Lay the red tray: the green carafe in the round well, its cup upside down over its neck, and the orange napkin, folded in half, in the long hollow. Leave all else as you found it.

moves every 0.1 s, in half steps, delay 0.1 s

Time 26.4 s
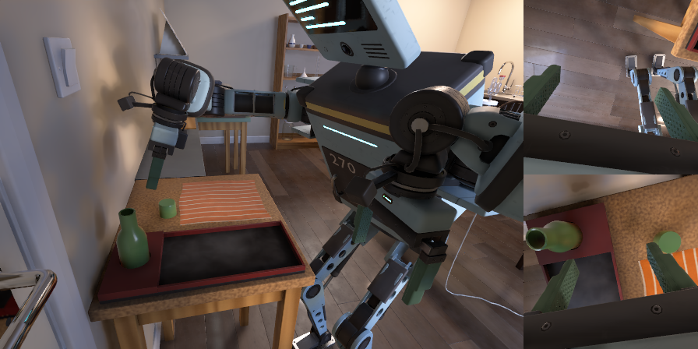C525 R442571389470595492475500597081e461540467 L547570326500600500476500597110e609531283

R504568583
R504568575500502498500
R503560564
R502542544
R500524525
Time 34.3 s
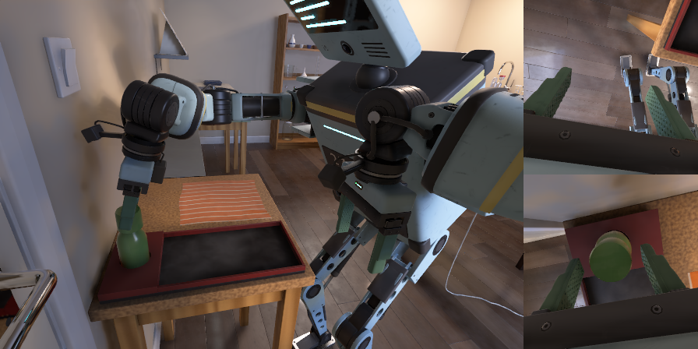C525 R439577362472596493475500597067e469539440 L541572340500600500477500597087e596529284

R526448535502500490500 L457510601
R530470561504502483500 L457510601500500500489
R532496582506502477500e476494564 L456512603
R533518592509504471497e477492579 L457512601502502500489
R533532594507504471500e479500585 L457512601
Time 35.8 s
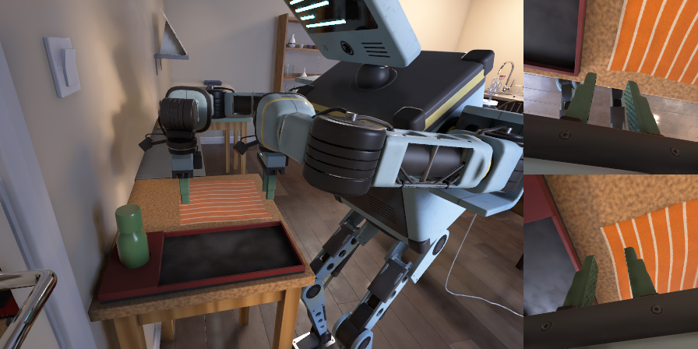C525 R455592404500600500479500598032e461544480 L508591414501600500478500598034e529531338

Le499498504
R500500498
hold
hold
R500502500
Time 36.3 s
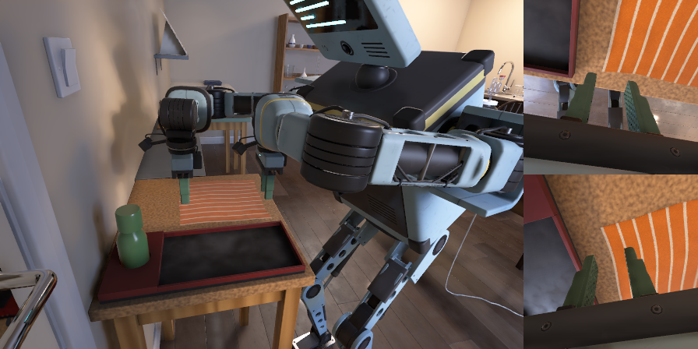C525 R455591403500600500479500598032e461544480 L508591414500600500478500598034e528531340

R500510500 L500510500
R500522500 L500520500500502500500
R498538500 L500536500
R498550500500502502500 L498550500500502500500
R498556501 L498558500500502500500
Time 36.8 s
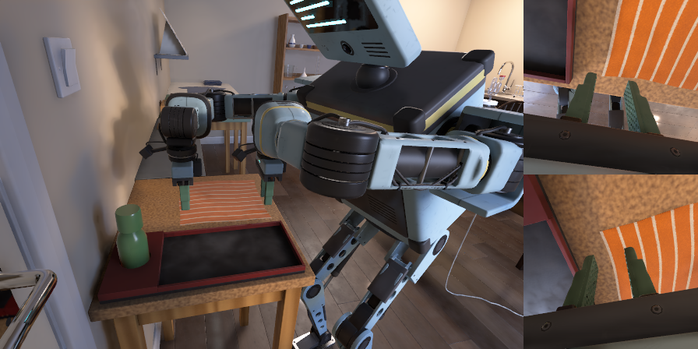C525 R454598403500600500479500598032e461546480 L508597414500600500479500598034e528533340

R498556501500502500500e502518500 L498554500
R498544500 L500542502500502500500
R500526498 L500528500
R502512500 L500514500
R500504500
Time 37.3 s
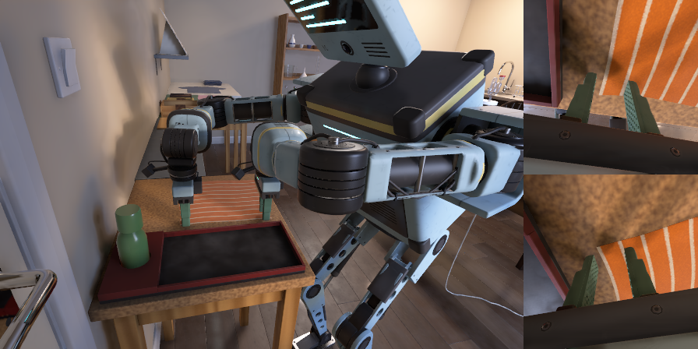C525 R454609403500600500480500598032e462551480 L508609414500600500481500598034e527540341

hold
R500500500
hold
R500502500 L500502500
R500506500 L500504500
R500508500 L500506500
R500508500 L500506500
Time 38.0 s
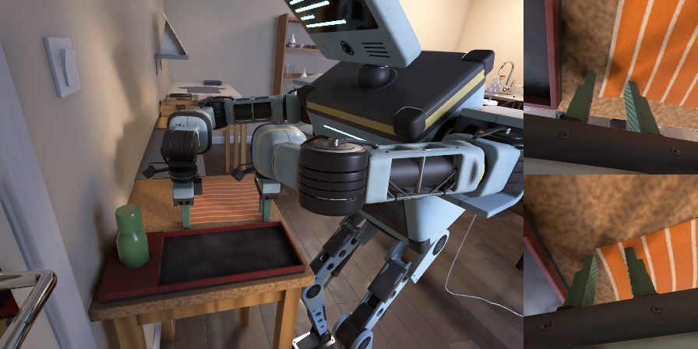C525 R454610403500600500480500598032e462552480 L508609414500600500481500598034e527541341

R500508500 L500506500
hold
hold
R500508500500500500467 L500506500500500500467
hold
R500506498
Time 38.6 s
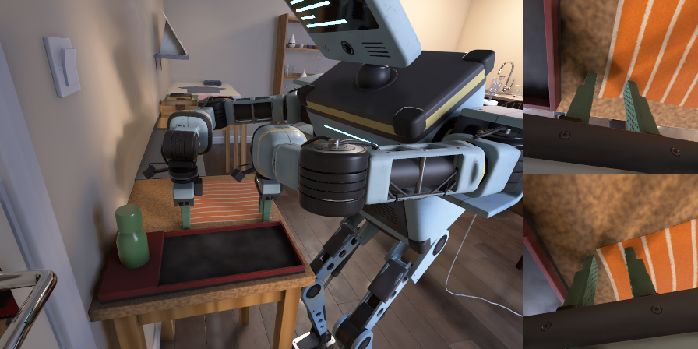C525 R454610404499600501480499598027e462552480 L508610415500600501481499598026e527541341

hold
hold
hold
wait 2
R501492496 L499494494
R502476492 L498476489
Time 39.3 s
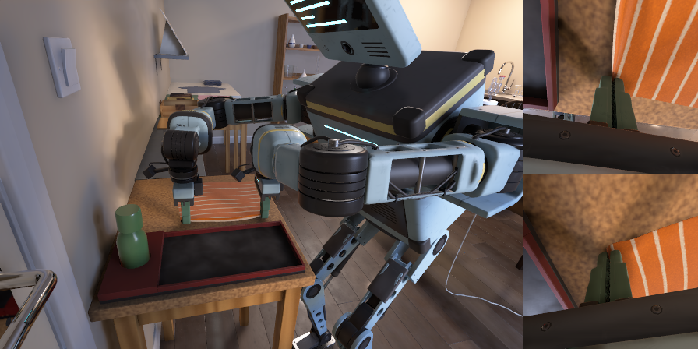C525 R454610404499600501480499598002e462552480 L508610415500600501481499598002e527541341

R502448490 L498446489
R503426486 L501424486
R506414477 L502416476
R506414466500498498500 L502416466
R507420452e499456446 L505420454498498500500e520450460
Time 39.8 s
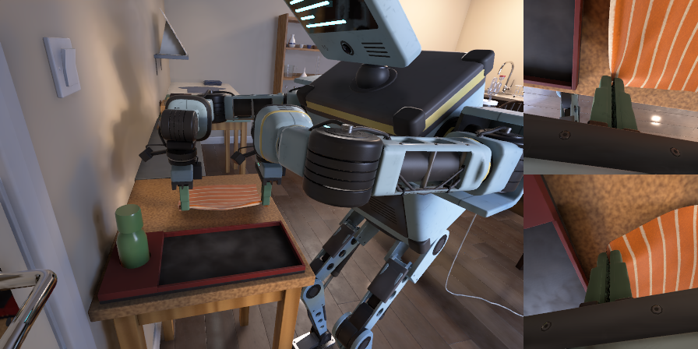C525 R455595400499600500480500598002e461546476 L507595411500600500481500598002e529534337

R509422438500498500500e503454437 L508422442498496500500e530452454
R511426431500496500500e507456428 L512426435e534460445
R514430427 L511430431500498498500e538466444
R515438421500498500500 L512438427500496498500
R514448417498498501500 L515448423
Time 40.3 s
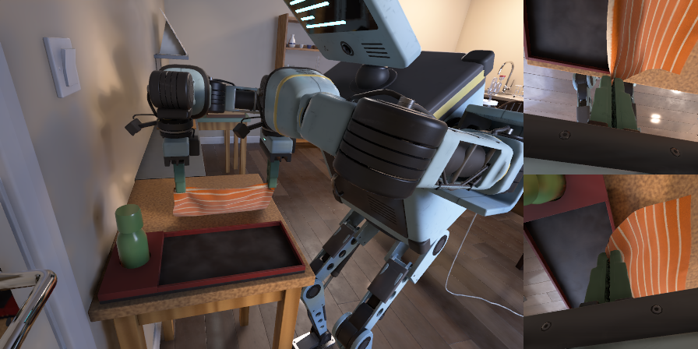C525 R458574384501600500478500597002e463534459 L510574395500600500478500598002e538522323

R516468417 L517468420498498500500
R517486420500498500500 L517486420
R517502420 L517502422
R518510424 L516510426
R514512444 L512510443
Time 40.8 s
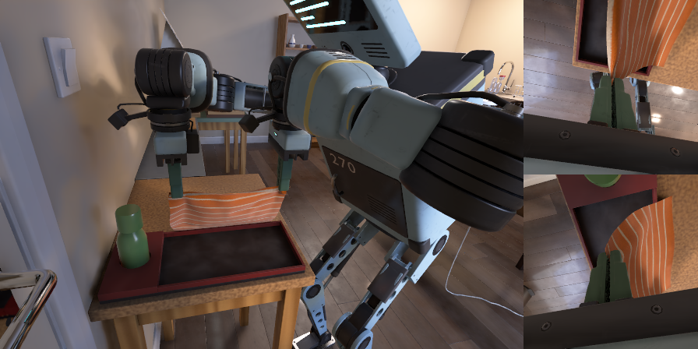C525 R462567362501600500476500597002e472529436 L514566374500600500477500597002e551521307

R509508463 L509508465500498500500
R502504484 L504506484
hold
R500500500498500500500
hold
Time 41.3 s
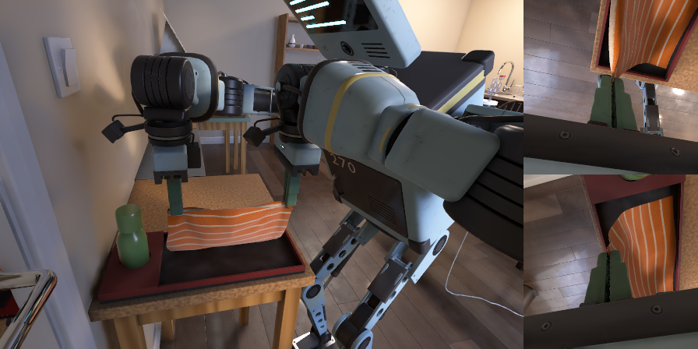C525 R464568353501600500476500597002e477529427 L516568365500600500476500597002e557524300

hold
hold
hold
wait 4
R498512500 L500510500e500498502
R498526500 L498524500e500506498
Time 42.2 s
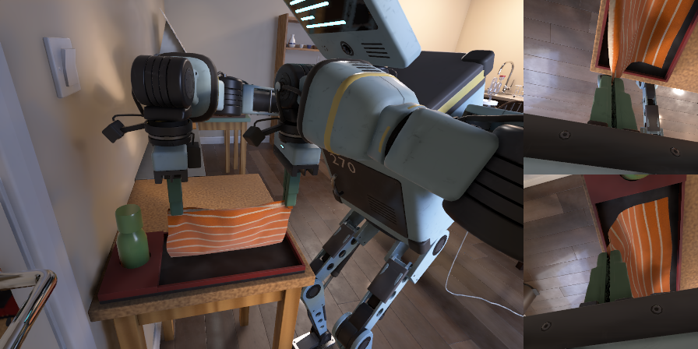C525 R465568353501600499476501597002e477529427 L516568365500600500476500597002e557524301

R498546501e492518506 L496544501e497520497
R495560505498500500500 L497562505498500500500
R491562520488500497500 L492564523488500497500
R488562540477500494500 L489560538477500494500
R485554554469500492500 L485554552469500492500
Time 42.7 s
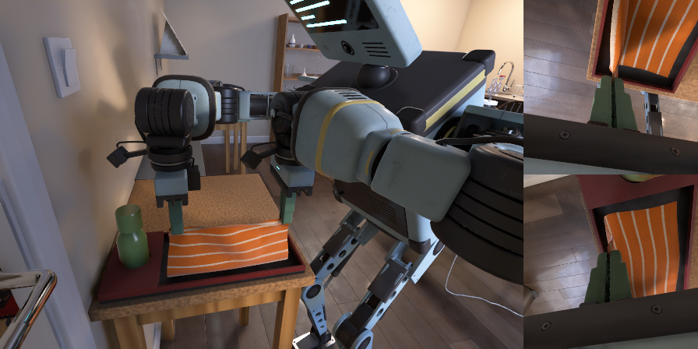C525 R464581354501600496476504597002e473536432 L515581367501600496476504597002e554529303

R487550554469500492500 L487550554468500494500
R490544549473500493500 L490544551472500495500
R491540545479498493500e483536586 L491540545479500495500
R490536541485498494500 L490536541486500497500
R491534539488500497500 L491534539490500498500
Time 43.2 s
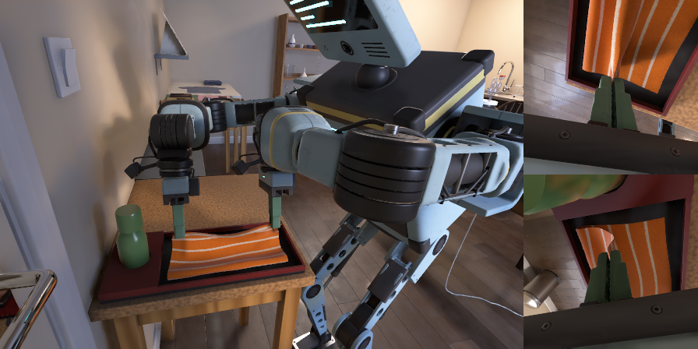C525 R460594368507596471477530593002e463550460 L512594381507595471477530593002e535531325

R491532537490500498500 L491534539490500498500
R491532535492500498500 L491534537492500498500e479510553
R493528529492500498500 L493528529494500499500e483510545
R495520521494500499514 L495518521496500501514
R497512512 L498510510
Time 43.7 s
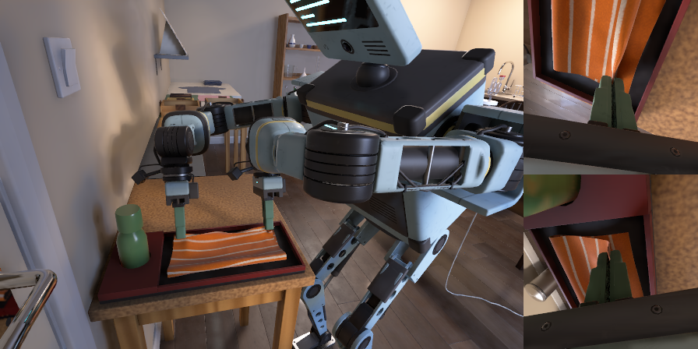C525 R458603378509592463477539589002e463556474 L509603390510592463478538590002e528535339

R498498501
L500500500
hold
hold
R500498500
R499488504 L499490504
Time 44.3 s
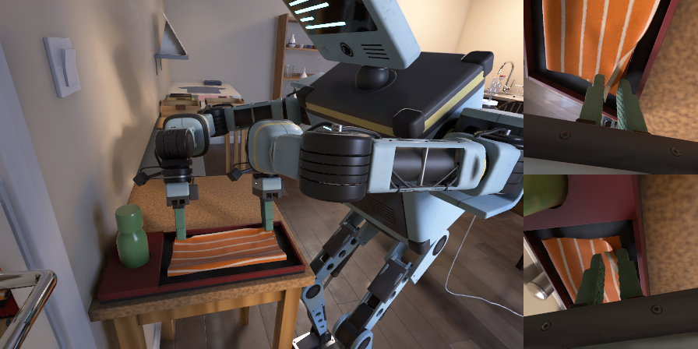C525 R457604379510592462477539589016e463558476 L509604392509592462478539589016e527536341

R497474512 L498478510
R495456521 L496460516e500454516
R495442530502500500515 L498446516500500498509e502440517
R495436544510500502500 L509442498506500501500
R498442559519500505528 L523448475512500503515
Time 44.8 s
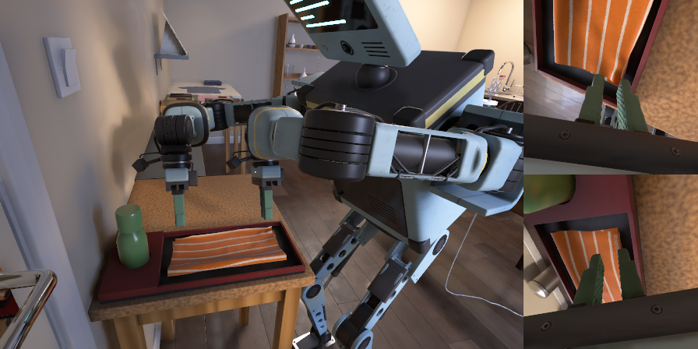C525 R456595383509592462477539589025e462553480 L508595394509592462478539589024e528528344

R501440572529500507500 L536454447517500504500
R502438583535500509528 L544458430522500503514
R502442585537500509500 L545462425522500503500
R499448578533500508513 L545464425521500505514e578488391
R500460558525500506500e502462511 L547464425521500505500
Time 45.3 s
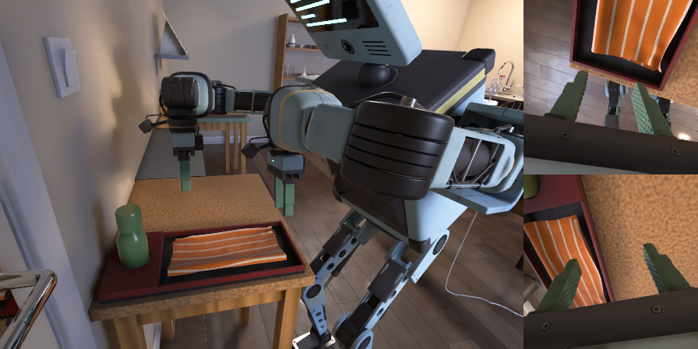C525 R456579403503599487476514596073e462541485 L518583381505597478477523595052e539523320

R500474535516500502500 L547462427520500503511
R500488516508500500500 L541464432518500502500
L536470439516500504503
R500500500502500500500 L527480457512500503500
L516488475508500500500
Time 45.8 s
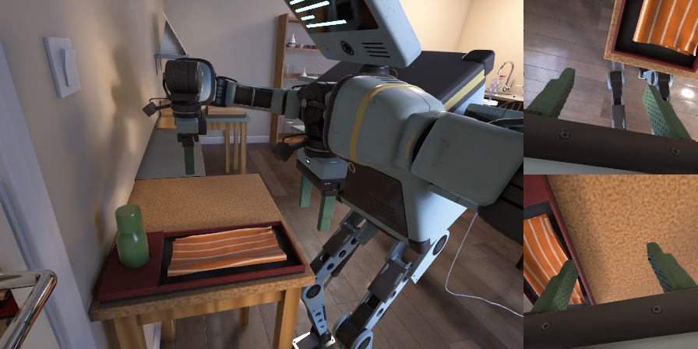C525 R456572412500600499475501597080e462535487 L530574362500600496476504597080e565523296

L507494489
L501498496
hold
hold
hold
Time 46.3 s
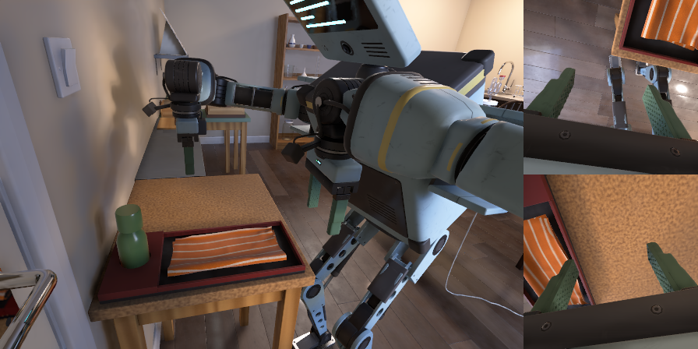C525 R456572412500600500475500597080e462535486 L532572358500600500476500597080e571524292

hold
hold
hold
hold
hold
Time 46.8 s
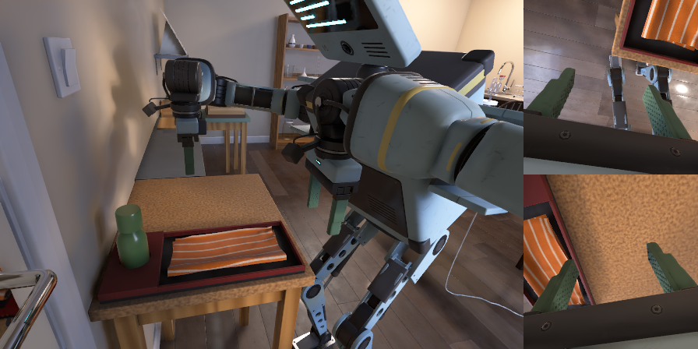C525 R456572412500600500475500597080e462535486 L532572358500600500476500597080e571524292

done
